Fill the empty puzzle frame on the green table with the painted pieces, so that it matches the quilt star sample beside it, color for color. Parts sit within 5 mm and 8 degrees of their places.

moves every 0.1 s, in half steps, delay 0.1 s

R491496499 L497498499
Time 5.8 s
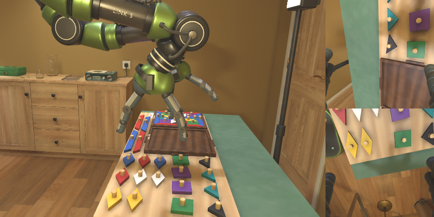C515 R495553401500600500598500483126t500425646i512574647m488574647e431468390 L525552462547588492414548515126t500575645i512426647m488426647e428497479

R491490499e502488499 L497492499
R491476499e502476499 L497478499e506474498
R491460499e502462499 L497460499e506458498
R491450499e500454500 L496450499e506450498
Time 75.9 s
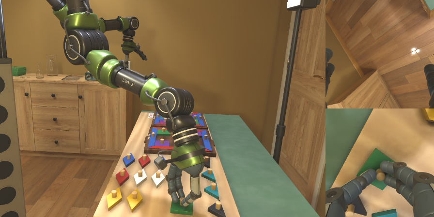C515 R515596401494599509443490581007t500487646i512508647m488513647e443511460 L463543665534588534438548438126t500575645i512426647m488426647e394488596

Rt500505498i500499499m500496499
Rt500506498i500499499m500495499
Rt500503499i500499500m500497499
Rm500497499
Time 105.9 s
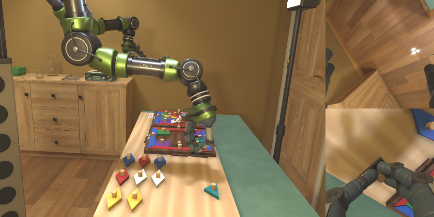C515 R530585458492600506429490569002t500489645i512505645m488512647e437512472 L463543665534588534438548438126t500575645i512426647m488426647e394488596

R482498658502446499500
R482500658503446501500
R482500658503446501500t500503499m500493497
R482500658503446501500
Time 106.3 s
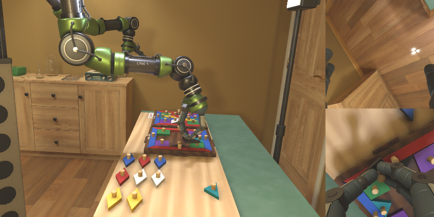C515 R527585487490599503410490542002t500489645i512505645m488512647e433512474 L463543665534588534438548438126t500575645i512426647m488426647e394488596

R483500660502446499500
R482500658502448499500
R483498646503452501500
R485500626503458501500
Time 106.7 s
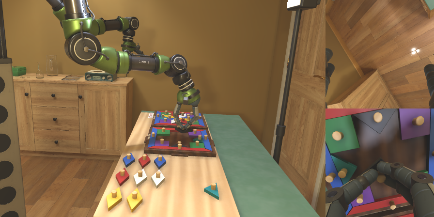C515 R524585515490599500401490510002t500489645i512505645m488512647e436512477 L463543665534588534438548438126t500575645i512426647m488426647e394488596

R490506595503468501500
R492514563502478499500
R496518535
R498522513
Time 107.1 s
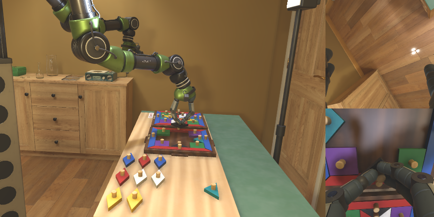C515 R522586531490599498401490491002t500489645i512505645m488512647e441511482 L463543665534588534438548438126t500575645i512426647m488426647e394488596

R501520502
R499518498503500501500
hold
hold
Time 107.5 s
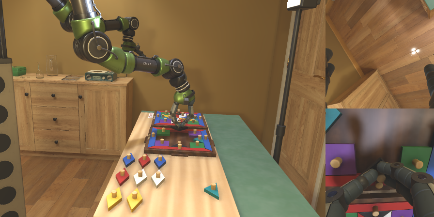C515 R522590532489599499401489490002t500489645i512505645m488512647e442511483 L463543665534588534438548438126t500575645i512426647m488426647e394488596

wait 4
R497500497
hold
hold
hold
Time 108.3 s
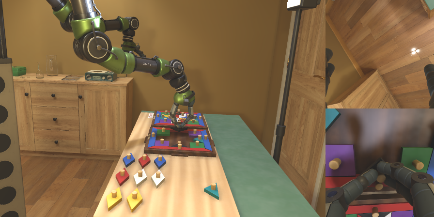C515 R522591532489599499401489490002t500489645i512505645m488512647e442511483 L463543665534588534438548438126t500575645i512426647m488426647e394488596

hold
R500500500503498501500
R502502499505498503500
R501506497
R501510497
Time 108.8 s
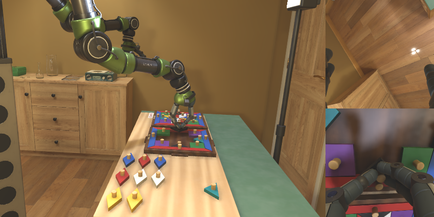C515 R522591532488599501401488489002t500489645i512505645m488512647e442511483 L463543665534588534438548438126t500575645i512426647m488426647e394488596

R499512498
R500512500
R498512501
R499510503
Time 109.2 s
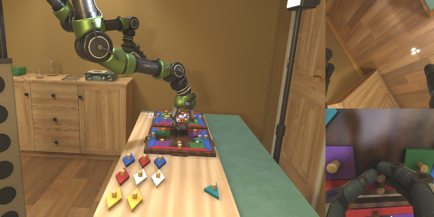C515 R523593532488599501401488489002t500489645i512505645m488512647e443511483 L463543665534588534438548438126t500575645i512426647m488426647e394488596

R499506503
hold
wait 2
R499498498t500502499m500497499
R499498498500502500500t500501500m500499500
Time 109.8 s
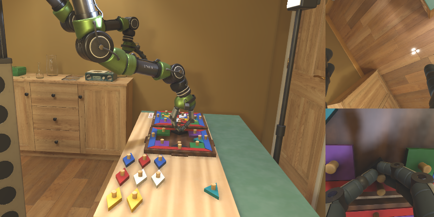C515 R523595533488599501401488489002t500489645i512505645m488512647e444511484 L463543665534588534438548438126t500575645i512426647m488426647e394488596

R499498498500504500500t500498500i500502500m500501500
R497496499t500497500i500503500m500503500
R497490499t500496500i500505500m500504499
R497480499t500492500i500511501m500508500
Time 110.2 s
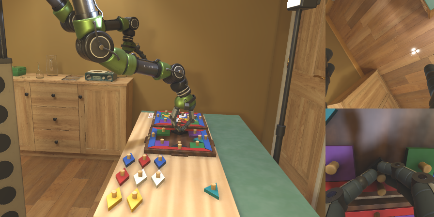C515 R523595533488599501401488491005t500487645i512506645m488514647e444511484 L463543665534588534438548438126t500575645i512426647m488426647e394488596

R499468498i500511501m500505500
R499460496500502500500i500510501
R500460481i500506501
R503466457497504499500t500499500
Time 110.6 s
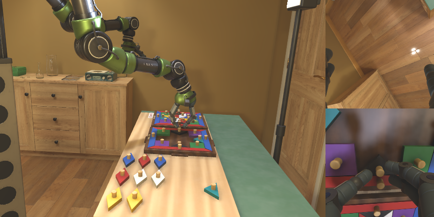C515 R523590532488599501401488491021t500480645i512517646m488520647e442511483 L463543665534588534438548438126t500575645i512426647m488426647e394488596

R511478415497512499500
R516490378497522499500
R518498356497528499500
R518498350497530499500
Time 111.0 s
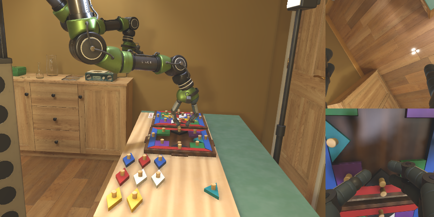C515 R525585520489599501401489498023t500479645i512519646m488520647e438512478 L463543665534588534438548438126t500575645i512426647m488426647e394488596

R520498349497530499500
R520498349497530499500
R520498349497532499500
R519500347497532499500
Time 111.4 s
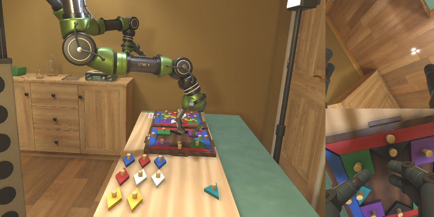C515 R528585493489599503402489516023t500479645i512520646m488520647e434512474 L463543665534588534438548438126t500575645i512426647m488426647e394488596

R519500347497532499500
R520500349498530501500
R520498349498530501500
R522498349498530501500
